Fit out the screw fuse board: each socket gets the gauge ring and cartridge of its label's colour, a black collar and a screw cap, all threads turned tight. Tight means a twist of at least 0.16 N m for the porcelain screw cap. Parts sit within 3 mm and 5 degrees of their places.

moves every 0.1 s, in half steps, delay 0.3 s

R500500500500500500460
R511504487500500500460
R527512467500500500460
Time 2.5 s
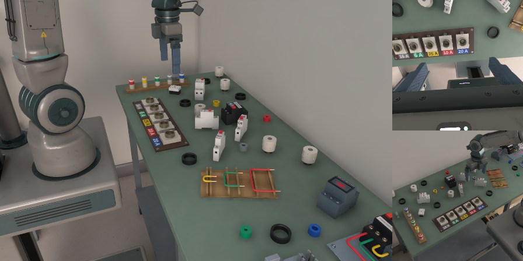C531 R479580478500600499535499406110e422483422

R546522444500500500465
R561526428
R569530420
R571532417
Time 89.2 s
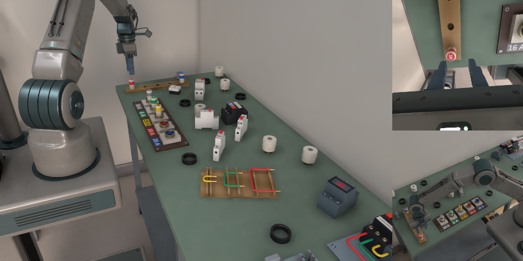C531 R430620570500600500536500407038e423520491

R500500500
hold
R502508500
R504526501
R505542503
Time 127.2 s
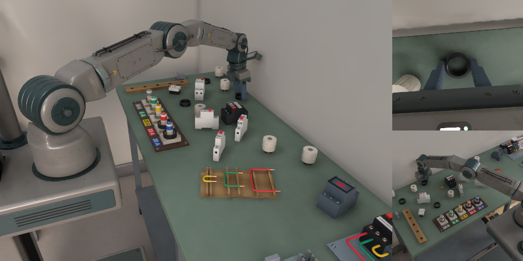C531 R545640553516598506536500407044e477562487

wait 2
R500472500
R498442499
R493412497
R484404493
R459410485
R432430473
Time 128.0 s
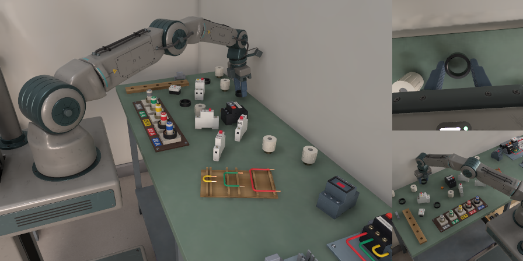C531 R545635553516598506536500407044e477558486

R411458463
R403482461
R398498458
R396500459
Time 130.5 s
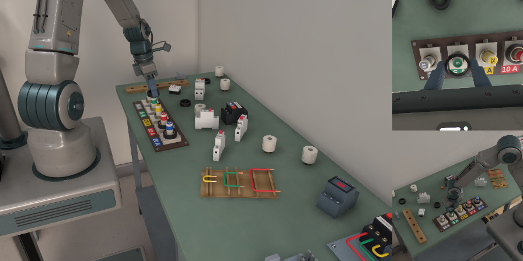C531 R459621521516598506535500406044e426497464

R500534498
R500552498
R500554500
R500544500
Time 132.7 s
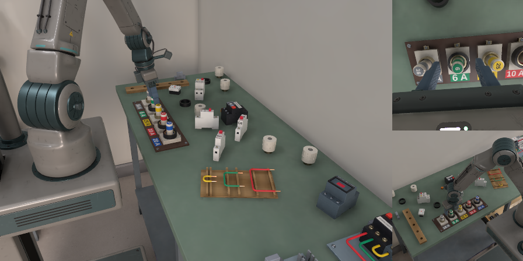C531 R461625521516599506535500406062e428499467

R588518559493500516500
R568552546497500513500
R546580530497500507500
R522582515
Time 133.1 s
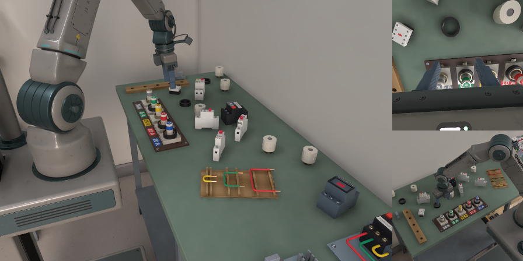C531 R477617532507600502535500406062e440503469

R508564506
R500532500502500500500
R500510498
hold
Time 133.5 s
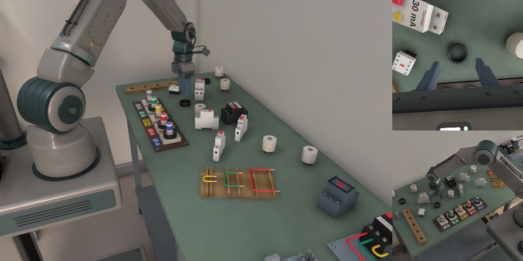C531 R487630539500600499535499406062e451517480

hold
R501514498
R501528498
R501532498
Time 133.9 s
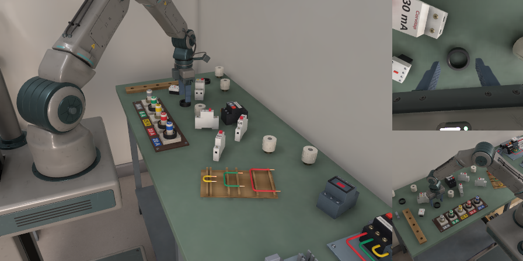C531 R487635539500600500535500406062e452519481

R502524500
R500514500
R500506500
hold
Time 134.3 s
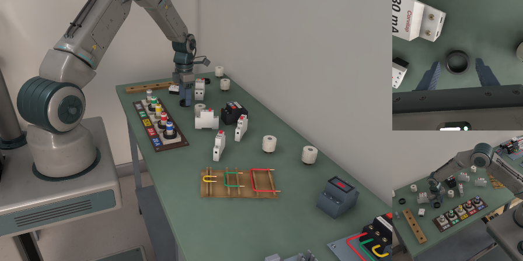C531 R487639539500600500535500406062e453521482

R500498498500500500460
R500498500500500500460
R500500500500500500460
R500500500500500500490
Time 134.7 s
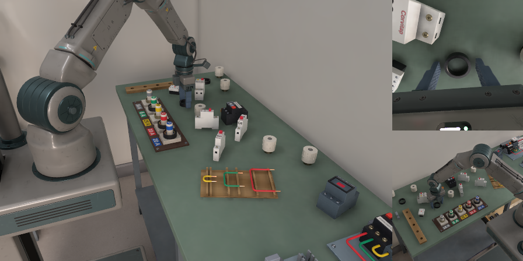C531 R488641539500600500535500406062e453522483

R500500498500500500490
R500500500500500500490
R500500500
hold
hold
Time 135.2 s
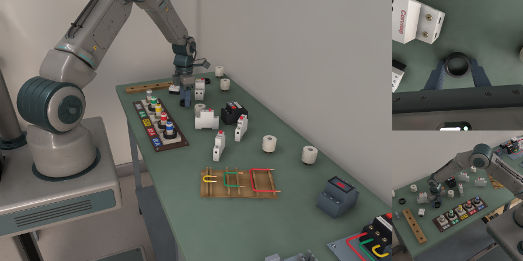C531 R488641539500600500535500406044e453522483

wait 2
R500476500
R500448498
R499420496
R493408489
R481412472
R468426450
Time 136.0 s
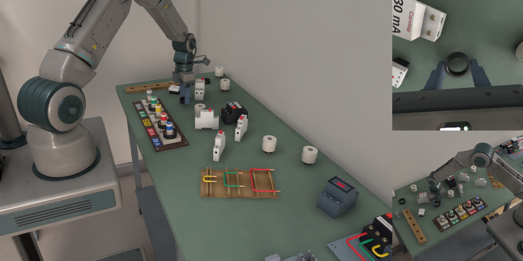C531 R488636539500600500535500406044e452520481

R455452431
R448476420
R442494413
R442500413
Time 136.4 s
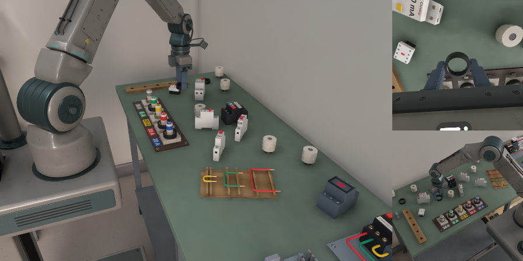C531 R484619533501600500535500406044e447508472

R443506415
R449512424
R465524447
R483532473
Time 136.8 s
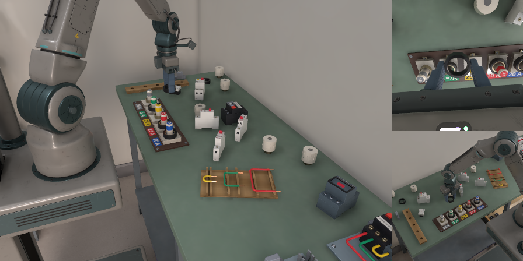C531 R473616516501600500535500406044e439497460

R496524491
hold
R500500500
hold
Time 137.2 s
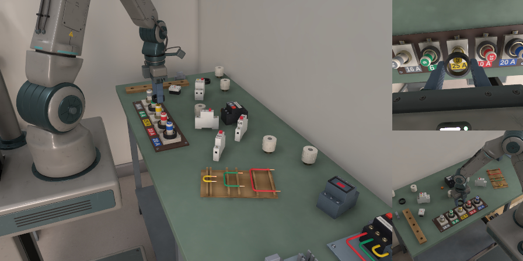C531 R465620504500600500535500406044e436494455

hold
hold
hold
R500504500
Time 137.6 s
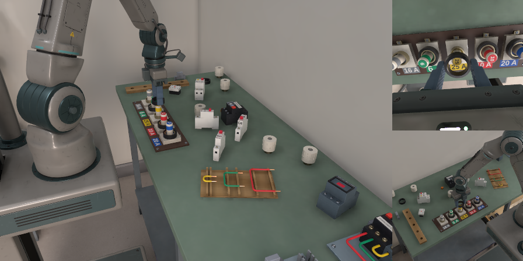C531 R465621504500600500535500406044e437494455

R498512500
R498532499
R500550500
R500554500
R500546500
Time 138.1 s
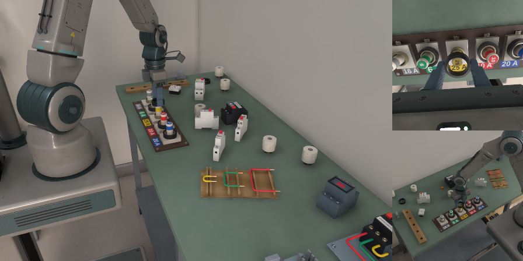C531 R465623504500600500535500406044e437495456

R500534498
R500526498
R500514500
hold
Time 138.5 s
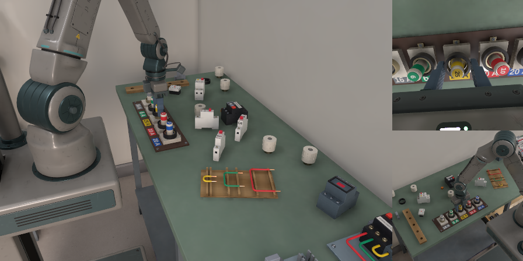C531 R465633504500600500535500406044e441499463

hold
R500502500500500500511
hold
hold
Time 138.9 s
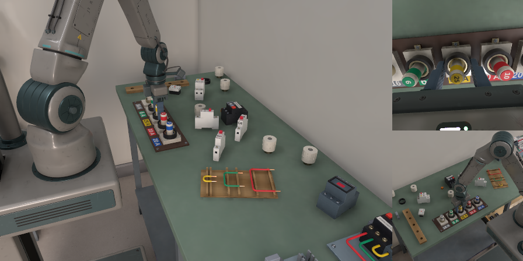C531 R465636504500600500535500406044e442501465

hold
R502484500
R502458501
R513432503
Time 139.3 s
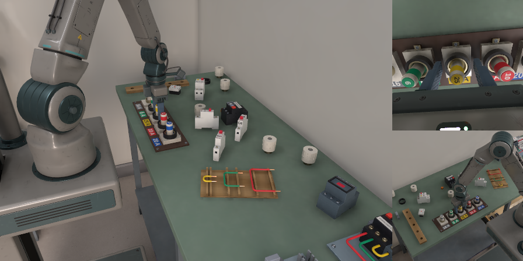C531 R464636504500600500535500406055e442501465

R528414506
R556422509
R582446518
R602476521
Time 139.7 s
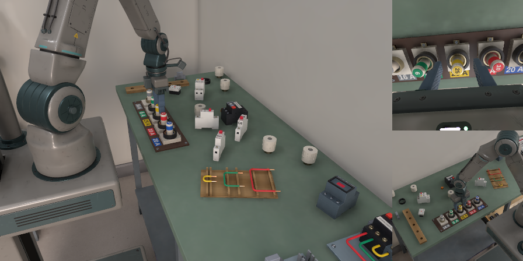C531 R466626505500600500535500406055e440498460

R608492524
R604508521500498500500
R597526520
R574542516
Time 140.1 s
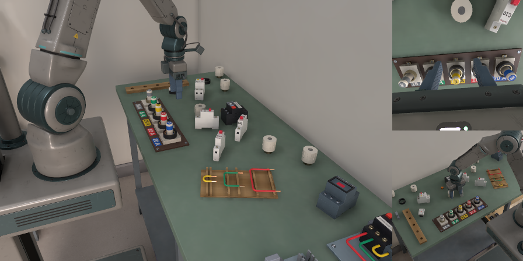C531 R483617508500600500535500406055e443497456

R541548509
R513538503
R502518501
hold
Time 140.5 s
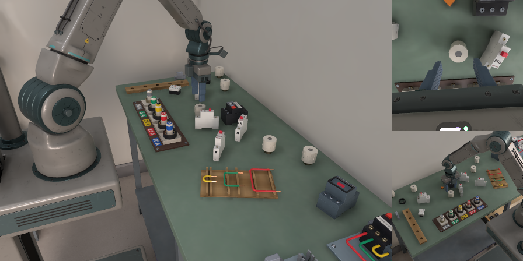C531 R501622512500600500536500407055e455505462

hold
hold
R500524498
R499546496
R499552496
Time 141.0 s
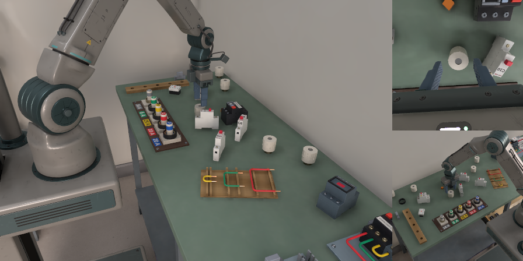C531 R502626512500600500536500407055e457508464

R500538498
R500520498
R500508500
hold
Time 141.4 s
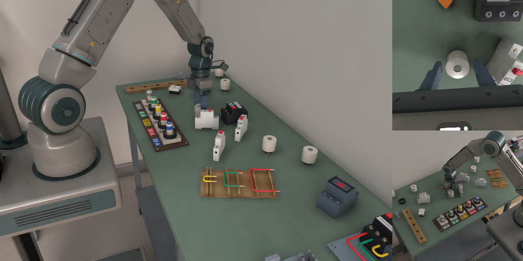C531 R502634512500600500536500407055e460511467

R500500500500500500460
R500498500500500500460
R500498500500500500460
R500500500500500500490
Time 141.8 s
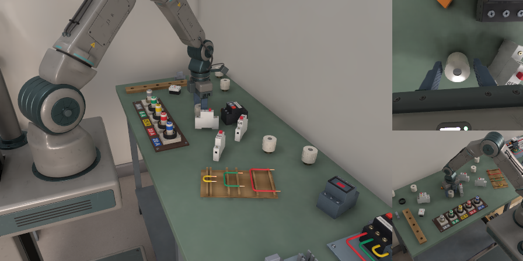C531 R502636512500600500536500407055e461512468

R500500500500500500490
R500500500500500500490
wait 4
R500472500
R500440498500498500500
R493410497500484500500
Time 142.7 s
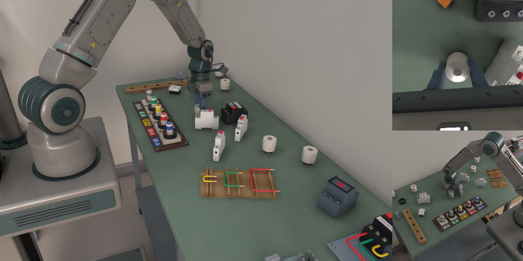C531 R502636512500600500536500407038e461512468

R485402495500464500500
R470416493500432500500
R458440489500406500500
R454466488500390500500
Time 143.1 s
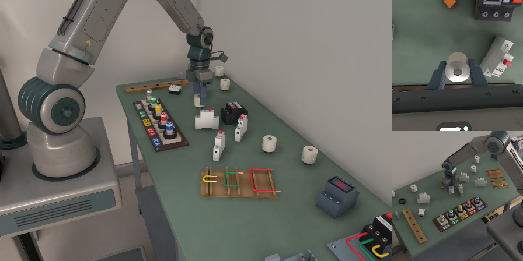C531 R501623511500600500543500410038e457507463

R455480490500388500500
R455490490500388500500
R453496491500388500500
R452500489500388500500
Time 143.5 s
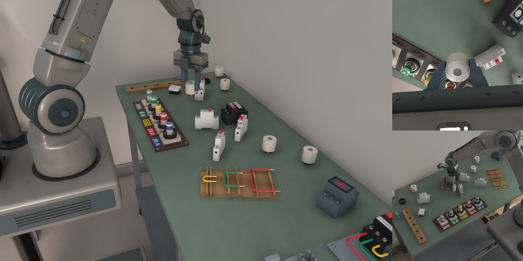C531 R493612510500600500590500456038e453499453

R452500489500388500500
R455500490500388500500
R453500491500388500500
R453500491500388500500
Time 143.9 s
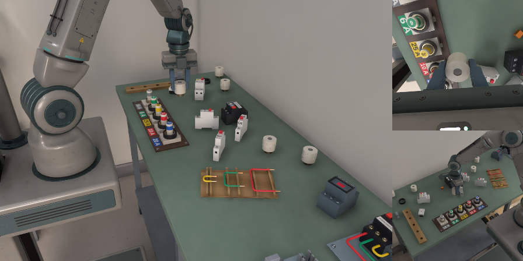C531 R483611508500600500594500534038e452496448

R452500489500388500500e492492483
R455504490500388500500e495494487
R457510492500394500500e504498489
R467524491500420500500e516504498
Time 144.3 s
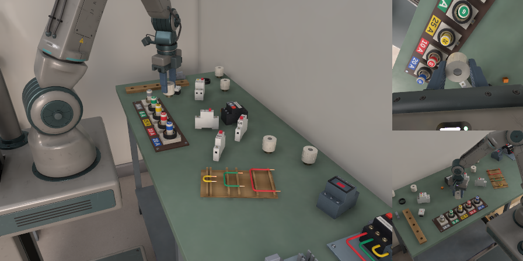C531 R473611506500600500541500591038e452495443

R478532495500450500500
R489524498500476500500
hold
hold
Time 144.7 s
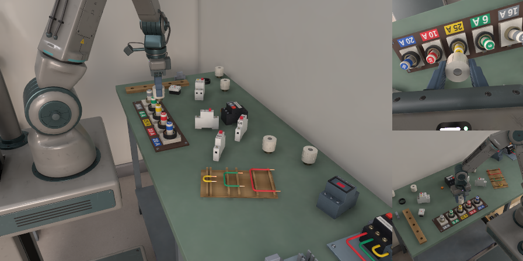C531 R465614504500600500477500597038e452494441

hold
hold
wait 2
R500502502
R501506504
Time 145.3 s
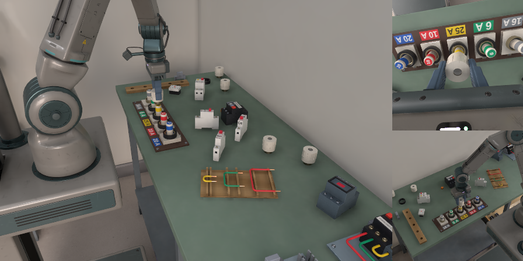C531 R465616504500600500471500596038e454495443

R501512504
R500518502
R502522500
R502522500
R500522500
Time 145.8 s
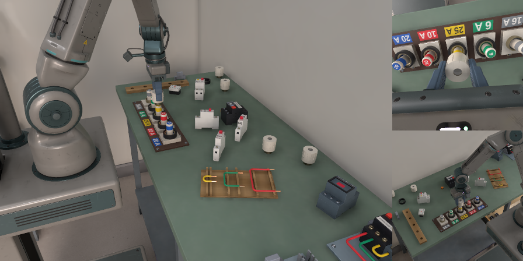C531 R465618505500600500471500596038e455496444

R500522500
R500522500
R500522500
R500522498
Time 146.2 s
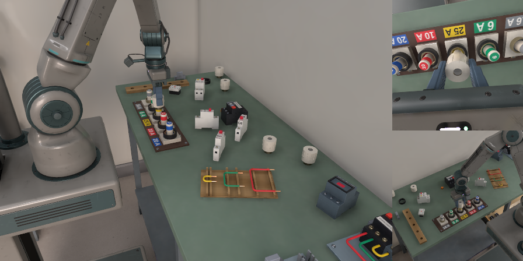C531 R465623505500600500471500596038e457498446

R500520498
R500512500
hold
hold
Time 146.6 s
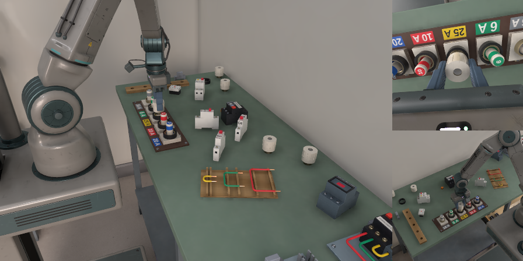C531 R465627504500600500471500596038e459500449

R502506500502548500500
R502506500502596500500
R502506500500620500500
R502506500500622500500
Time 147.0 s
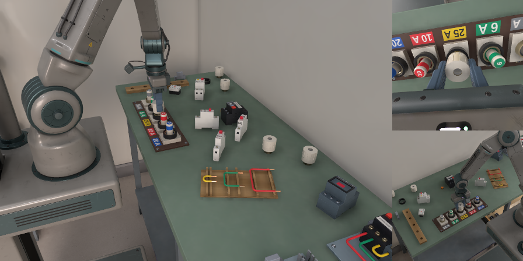C531 R465628504500600500473500596038e459501450

R502506500500624500500
R502506500500624500500
R502506500500622500500
R502506500500622500500
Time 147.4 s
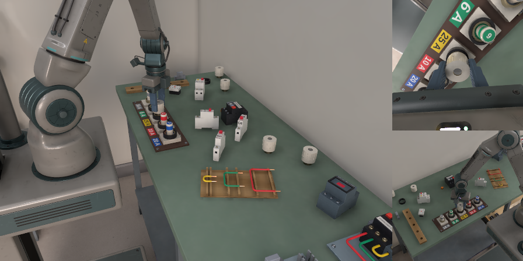C531 R465628504500600500552500585038e453499453

R502506500500624500500
R502506500500624500500
R502506500500624500500
R502506500500624500500
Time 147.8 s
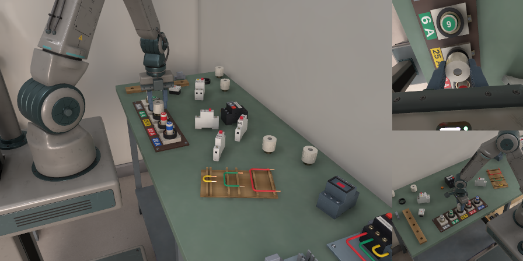C531 R465628504500600500599500516038e446498457

R500506500500622500500
R500506500500622500500
R500506500500624500500
R500506500500624502500e465506525
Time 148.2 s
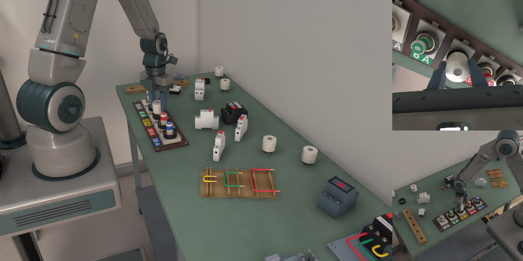C531 R465628504500600500576500435038e439497460

R500506502500622502500
R500506502500622500500
R500506502500624502500
R500506502502624501500
